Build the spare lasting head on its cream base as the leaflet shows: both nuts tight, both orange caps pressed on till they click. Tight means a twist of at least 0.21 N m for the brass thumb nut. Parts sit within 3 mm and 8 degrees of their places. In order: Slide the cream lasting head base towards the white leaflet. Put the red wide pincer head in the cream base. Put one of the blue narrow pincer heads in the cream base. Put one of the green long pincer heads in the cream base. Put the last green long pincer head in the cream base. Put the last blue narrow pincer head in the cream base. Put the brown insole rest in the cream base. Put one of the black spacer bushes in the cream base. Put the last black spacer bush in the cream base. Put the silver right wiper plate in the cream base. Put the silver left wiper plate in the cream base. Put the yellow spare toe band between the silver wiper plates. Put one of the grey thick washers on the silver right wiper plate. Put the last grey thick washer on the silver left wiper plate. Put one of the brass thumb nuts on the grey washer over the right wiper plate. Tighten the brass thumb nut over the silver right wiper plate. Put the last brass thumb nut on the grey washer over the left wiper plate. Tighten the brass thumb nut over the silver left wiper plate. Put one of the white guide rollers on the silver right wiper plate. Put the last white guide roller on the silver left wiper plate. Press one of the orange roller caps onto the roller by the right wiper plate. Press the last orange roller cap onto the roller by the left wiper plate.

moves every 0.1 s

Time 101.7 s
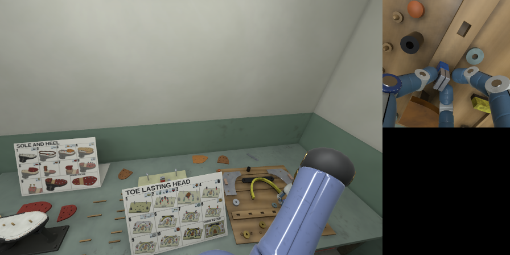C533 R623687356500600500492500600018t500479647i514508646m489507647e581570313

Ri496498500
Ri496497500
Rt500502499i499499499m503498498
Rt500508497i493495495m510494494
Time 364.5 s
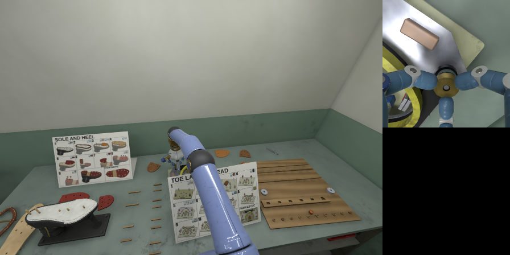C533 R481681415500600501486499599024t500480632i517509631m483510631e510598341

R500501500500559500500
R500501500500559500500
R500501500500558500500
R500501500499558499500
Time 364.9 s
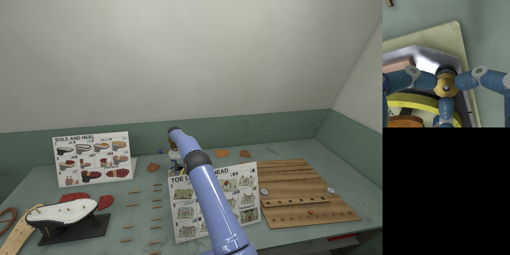C533 R480681415500600500564500577024t500480632i517510631m483510631e507598341

R500501500500558500500
R500501500500558500500
R501500500500558500500
R501501500500559499500
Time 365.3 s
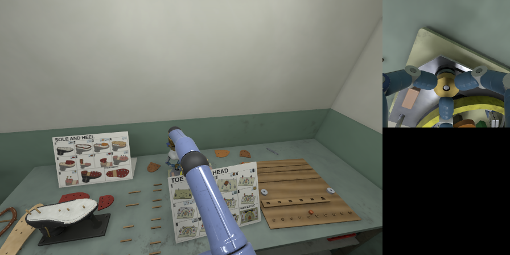C533 R481681415500600500600500503024t500480632i517509631m483510631e505598340

R500501500500558499500
R500501500500558500500
R500501500500559500500
R500500500499554500500t500505498i493497497m506496497
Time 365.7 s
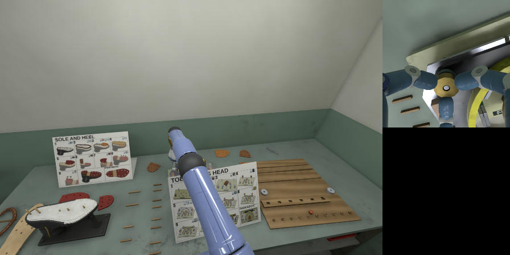C533 R480681415500600500577500436024t500480631i517510631m483510631e502599339

R500500500499535500500t500502499i498499499m502499499
R500501500500513499500t500499500i501500500m500501500
Rt500498500i501501500m499501500
R501500500500500500500t500498500i502501500m498501500
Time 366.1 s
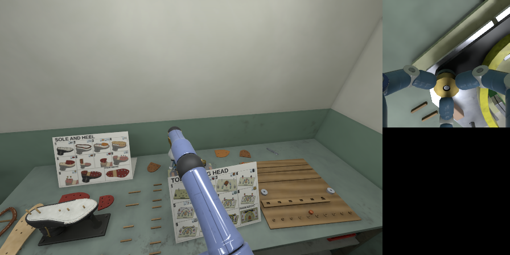C533 R480681415500600500553500415026t500478632i518510631m482511631e501600339

R501500500t500497500i502502500m497501500
Rt500496500i503502500m496502500
Rt500497500
Ri502501501
Rt500499501m499501501
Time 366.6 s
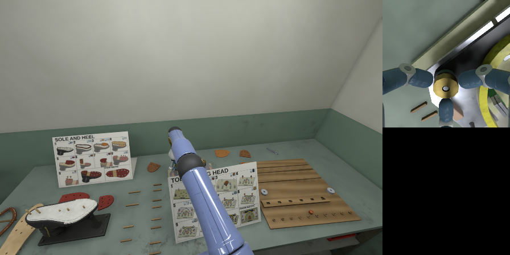C533 R481681415500600500553500415035t500474632i521512632m478513632e501599339

Ri502501502
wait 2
R500500500500477500500
R500500500500453500500
R500500500500442500500
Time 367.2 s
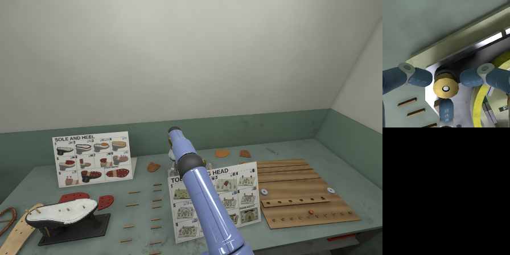C533 R480681415500600499577499436036t500474633i523513633m477513632e502600339

R500499500500441501500
R500499500500442501500
R500500500500443501500e509498502
R501500500500442501500
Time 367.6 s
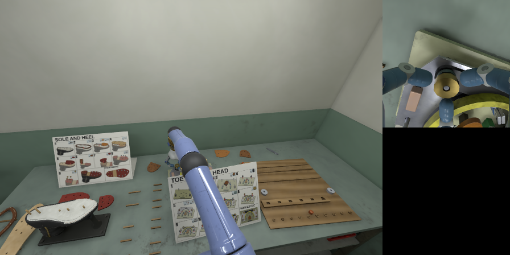C533 R480681415500600500599500514036t500474633i523513633m477513632e505599340

R501500500500442501500
R500500500500442500500
R499500499500442500500
R500500499500442501500
